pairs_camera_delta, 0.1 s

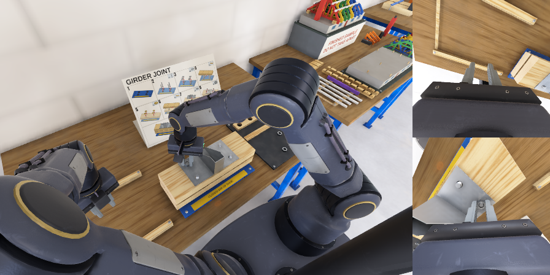R -68 88 780, -3 65 76, -100 -8 3, 18. L -277 192 600, -3 65 76, 62 -58 52, 29. Base. Camera 760, 3 -65 -76

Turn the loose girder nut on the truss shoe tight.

R: position x=+0 y=+0 z=-1 rotation rx=-0.9 ry=+18.6 rz=+21.6 grip=-18 | L: position x=+0 y=+0 z=+0 rotation rx=+0.0 ry=-0.1 rz=+0.1 | base forward=+0 left=+0 turn_left=+0.0
